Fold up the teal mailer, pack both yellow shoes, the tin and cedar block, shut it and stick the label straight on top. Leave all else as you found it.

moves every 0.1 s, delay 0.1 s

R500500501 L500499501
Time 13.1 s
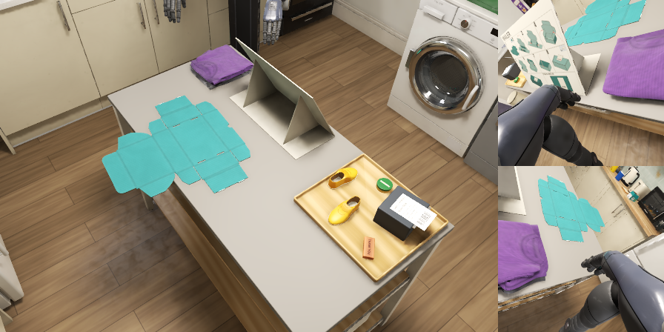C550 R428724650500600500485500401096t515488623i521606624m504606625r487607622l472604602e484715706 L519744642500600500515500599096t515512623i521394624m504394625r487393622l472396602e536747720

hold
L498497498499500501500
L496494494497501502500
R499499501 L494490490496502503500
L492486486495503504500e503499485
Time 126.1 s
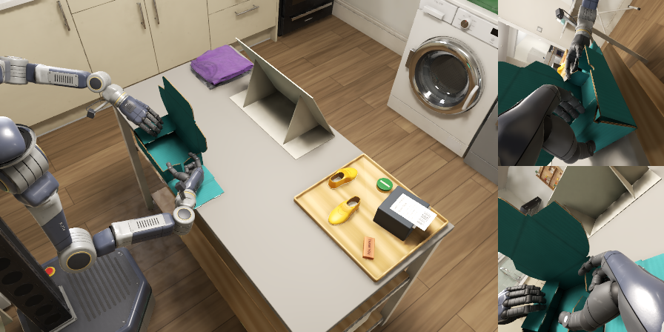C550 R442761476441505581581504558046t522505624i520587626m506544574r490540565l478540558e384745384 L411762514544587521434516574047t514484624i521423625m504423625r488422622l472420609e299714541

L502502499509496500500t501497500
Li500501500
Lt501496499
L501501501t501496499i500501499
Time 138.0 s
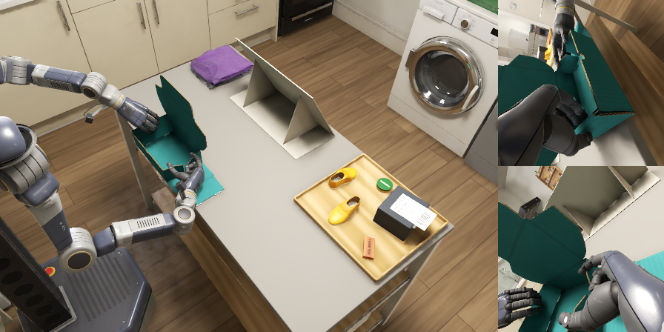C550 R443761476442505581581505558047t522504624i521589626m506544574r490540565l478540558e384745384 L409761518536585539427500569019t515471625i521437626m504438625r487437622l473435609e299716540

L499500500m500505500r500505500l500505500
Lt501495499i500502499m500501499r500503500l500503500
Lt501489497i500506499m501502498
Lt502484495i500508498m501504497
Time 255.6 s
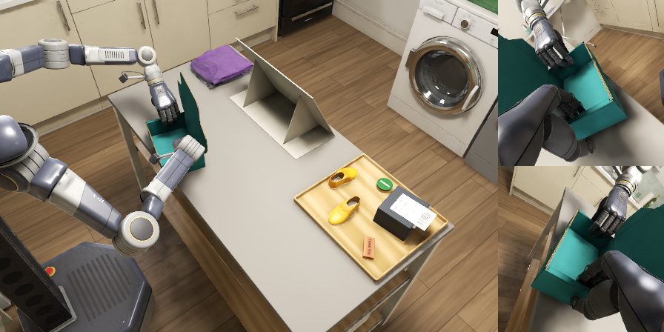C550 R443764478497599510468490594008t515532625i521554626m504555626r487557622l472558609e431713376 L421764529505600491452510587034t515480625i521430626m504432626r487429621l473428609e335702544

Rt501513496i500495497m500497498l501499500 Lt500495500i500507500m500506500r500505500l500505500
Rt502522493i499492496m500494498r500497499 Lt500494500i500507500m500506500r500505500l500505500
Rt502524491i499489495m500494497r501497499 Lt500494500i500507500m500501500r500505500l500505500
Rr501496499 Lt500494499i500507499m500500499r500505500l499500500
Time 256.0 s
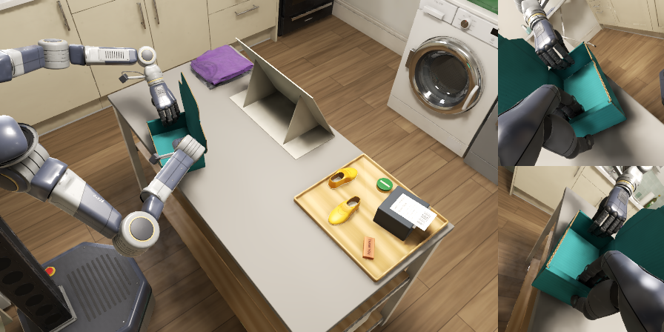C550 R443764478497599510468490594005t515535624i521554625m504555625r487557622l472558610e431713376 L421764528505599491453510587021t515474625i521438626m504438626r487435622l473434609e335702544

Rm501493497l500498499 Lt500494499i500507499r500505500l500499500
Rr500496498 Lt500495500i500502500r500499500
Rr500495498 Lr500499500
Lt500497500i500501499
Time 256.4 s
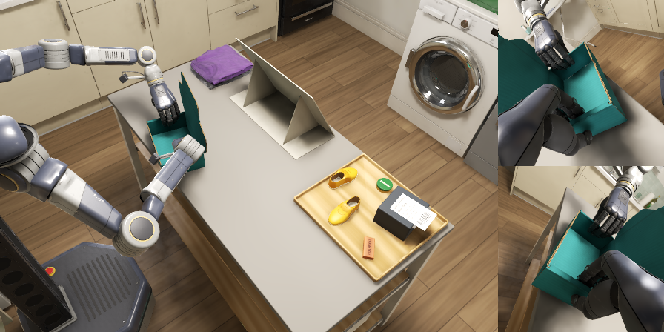C550 R443764478497599510467490594005t515535624i521554625m505555625r487556622l472558609e431713376 L421764528505599491453510587014t515467624i521441626m504437625r487436622l473433609e335702544

Lt500495500
hold
Lt500496500
Lt500496500i500501500
Lt500496500
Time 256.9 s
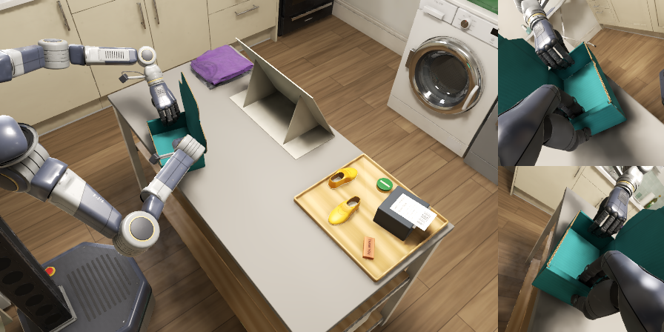C550 R443764478497599510467490594005t515535624i521554625m505555625r487556622l472558609e431713376 L421764529505600491452510587009t515462625i521440626m504437625r487435622l473433609e335702544

Lt500499499i500502499r500502499
Lt501491496i500508497m500502499r501503499l500501500
Lt502483493i499512496m500505498r501504499
Lt502479491i499513495m500506498
Ll500502500
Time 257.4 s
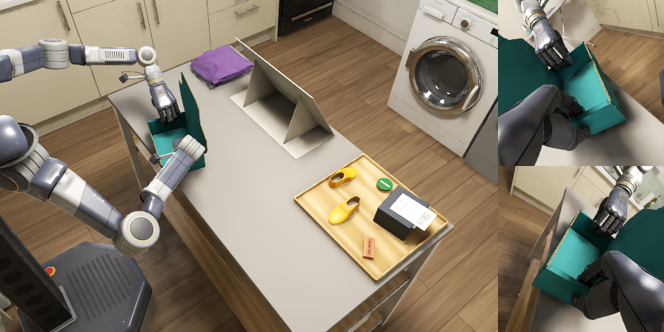C550 R443764478497599510468490594005t515535624i521554625m505555625r487556622l472558609e432713376 L421765528505600491453510588005t515460624i521442625m504439625r487437622l472434609e335702544

Lt502481492r500504499
hold
hold
Ll500502500
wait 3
R500493500500499500500 L497492499500498500500
R502486502500497500500 L496486499500496500500l501503499e491494506
R505485504501493500500 L492486498500492499500e482494509
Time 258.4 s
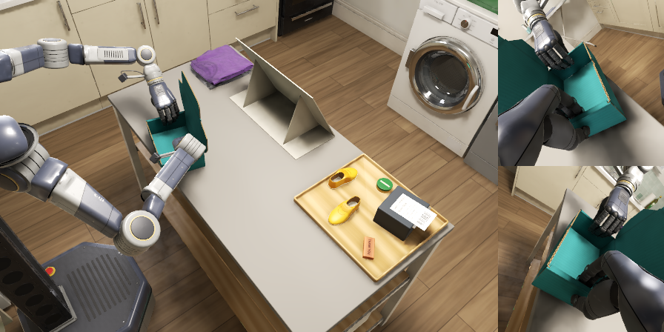C550 R443761478496599510465490593005t515535624i521554625m505555625r487556622l472558609e433711377 L420762528505600492451510586005t515460624i521442625m504439625r487437622l472434610e333701545

R507489506500490500500 L488489496500489499500
R508490508500488500500 L487489495500487500500l500501500
R508491507500488500500 L488490495499487500500
R505494504 L492494497499492500500
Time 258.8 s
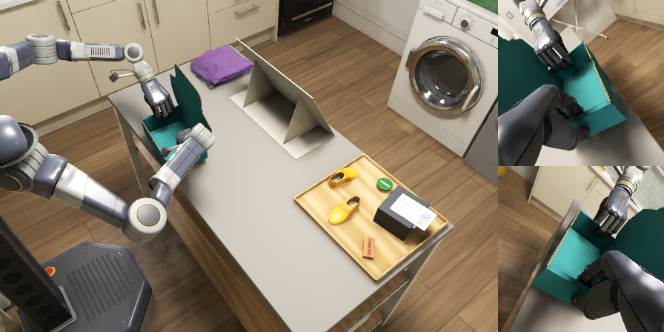C550 R447757481495599509449490586005t515535624i521554625m505555625r487556622l472558609e437708385 L415757527507600493436510576005t515460624i521442625m504439625r487437622l472434609e322700549

R501497501 L496498499500497500500
R500499499501500500500t501521492i499490496m500492496r501495498l501498500 L499499499
hold
hold
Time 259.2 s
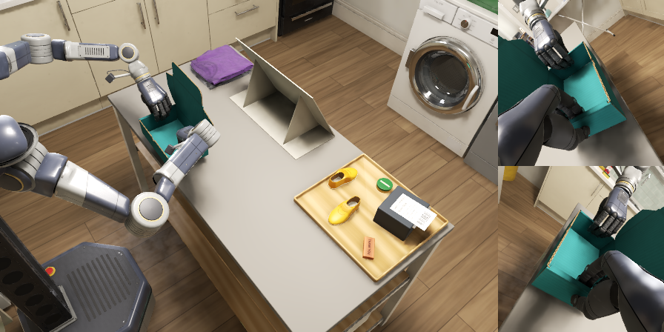C550 R447757482494599509447489584005t515535624i520554625m504555625r487556622l472558609e437707386 L415757526507600493435510575005t515460624i521442625m504439625r487437622l472434609e320700549

hold
B500496500
B501490500
R500499498500501500500 B502482500
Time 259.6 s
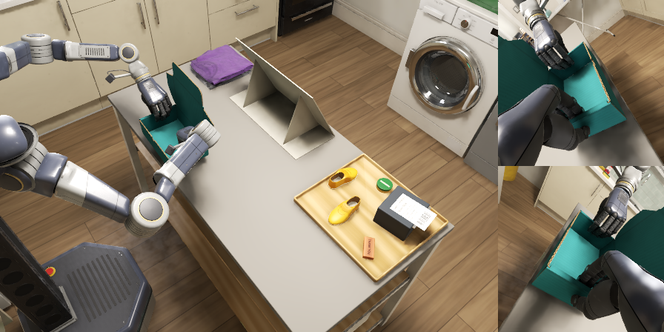C550 R448757481495599509447489584005t515535624i520554625m504555625r487556622l472558610e438707384 L415757525507599492435510575005t515460624i521442625m504439625r487437622l472434609e322700547

B502475500
B502468500
B503462501
B504456501
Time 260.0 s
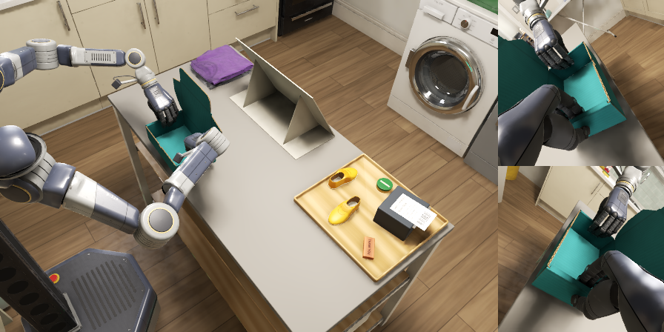C550 R457757470495599509448490585005t515535624i520554625m504555625r487556622l472558610e447707374 L425757515507600493435510575005t515460624i521442625m504439625r487437622l472434609e330700537

B504451500
B504446500
B504441501
B505437501
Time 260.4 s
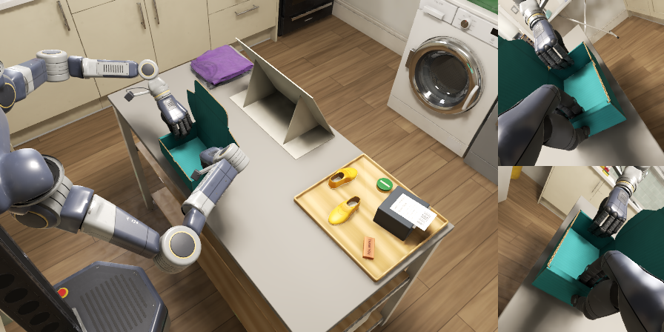C550 R472757453495599509447490584005t515535624i520554625m504555625r487556622l472558610e463707357 L440757498507599493434510575005t515460624i521442625m504439625r487437622l472434609e345700520

B505434500
B505432500
B505431501
B506430501
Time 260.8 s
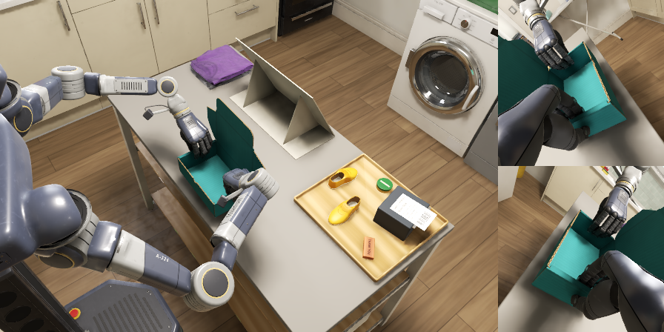C550 R492757431494599509447489584005t515535624i520554625m504555625r487556622l472558610e482707335 L459757475507600493434510575005t515460624i521442625m504439625r487437622l472434609e364700497

B506430500
Rt501521492i500491497l501497499 B505431500
B505433501
Lt503481492l501502499 B505435501
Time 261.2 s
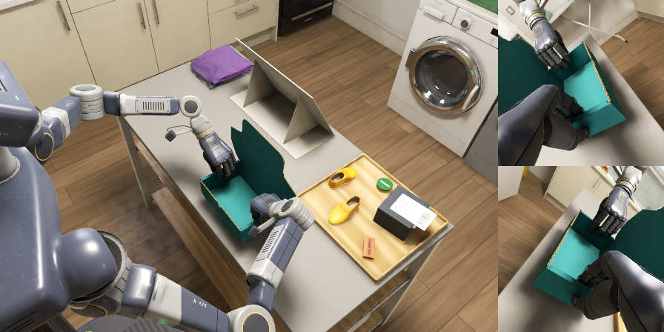C550 R512757408494599509447489584005t515535624i521554625m504555625r487556622l472557609e502707312 L479757452507600493434510575005t515460624i521442625m504439625r487437622l472434609e384700474

B505438500
B504442500
B504446501
Ll500501500 B504451501
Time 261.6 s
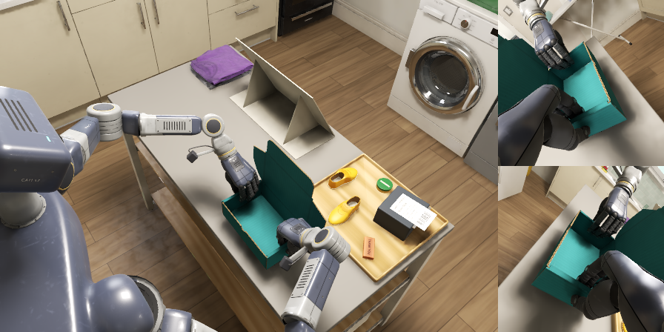C550 R527757390494599509447489584005t515535624i521554625m504555625r487556622l472557609e515707297 L494757435506600493434510575005t515460624i521442625m504439625r487437622l473434609e397700459

B504456500
B503463500
B502469500
R498499501 B502476500
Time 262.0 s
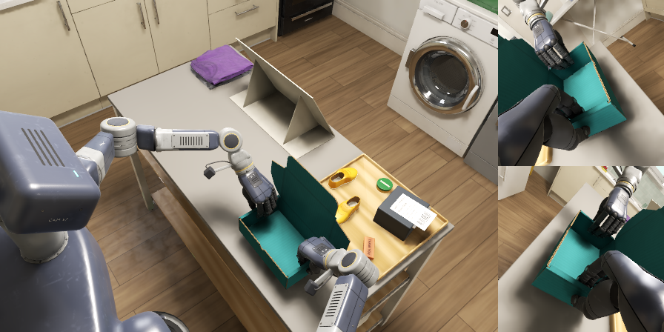C550 R540757376494599509447489584005t515535624i521554625m504555625r487556622l472557609e530707280 L507757420506600493434510575005t515460624i521442625m504439625r487437622l473434609e412700442

B501483500
B501491501
B500496502
B499494506
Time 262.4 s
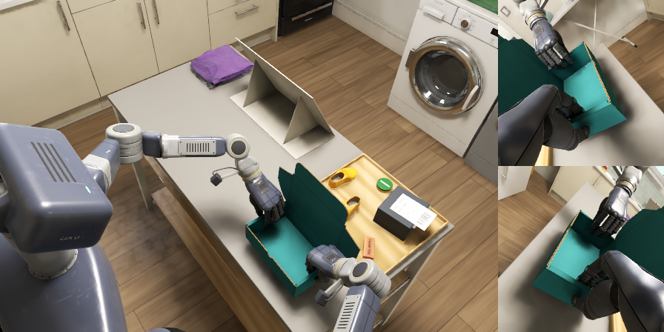C550 R543757372494599509447489584005t515535624i521554625m504555625r487556622l472557609e534707277 L510757417507600493434510574005t515460624i521442625m504439625r487437622l473434609e415700438

B498486513
B498477521
B497469529
B496461536
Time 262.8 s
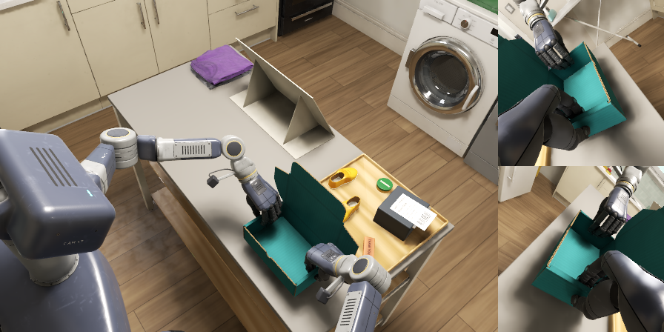C550 R544757372494599508442490581005t515535624i521554625m504555625r487556622l472557609e541707276 L508757415507599493430510570005t515460624i521442625m504439625r487437622l473434609e413700430

B496454543
B496448549
Lt504482493i500511496 B495443553
B495439557
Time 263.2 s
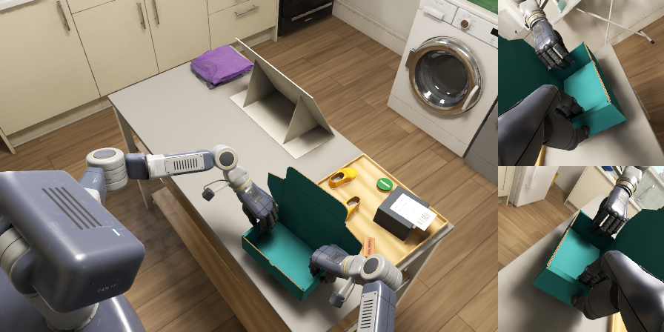C550 R547757371493599507431490571005t515535624i521554625m504555625r487556622l472557609e558707275 L505757408508599494420510559005t515460624i521442625m504439625r487437622l473434609e409700409

B495436561
B496433563
B496431564
Rl500497499 B495431564
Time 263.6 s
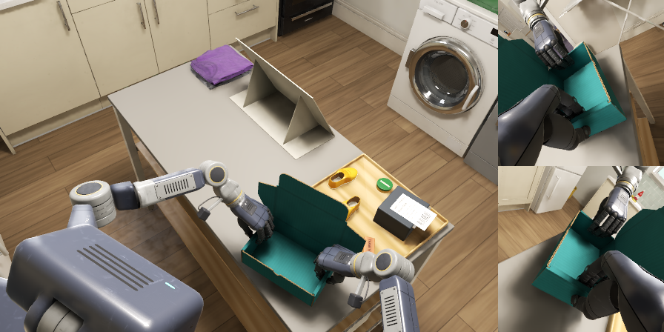C550 R551757370491599506419490557005t515535624i521554625m504555625r487556622l472557609e580707278 L503757398509600496410510543005t516460624i521442625m504439625r487437622l473434609e408700381

B495433563
B496435561
B496438559
B495442555
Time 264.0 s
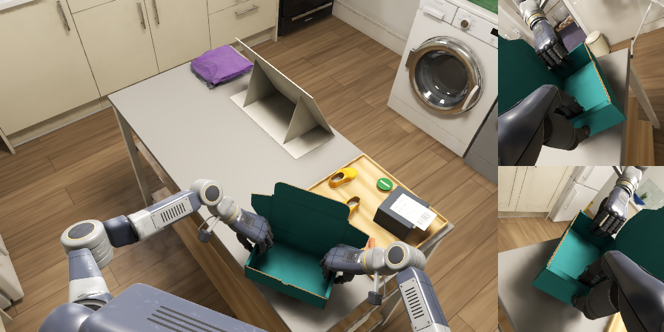C550 R555757369490599504409489541005t515535624i521554625m504555625r487556622l472557609e600707285 L503757388510600498404510526005t516460624i521442625m504439625r487437622l473434609e412700354

B495447550
B496453544
B497459538
B497467531
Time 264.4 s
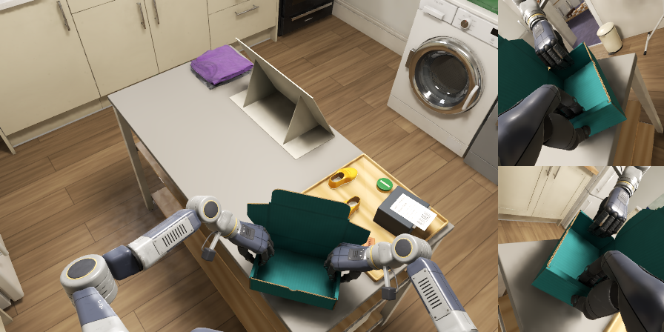C550 R559757370490599503405489528005t515535624i521554625m504555625r487556622l472557609e615707292 L504757381510600499401510512005t516460624i521442625m504439625r487437622l473434609e419700335

B497475524
B498483517
B499491509
B500495504
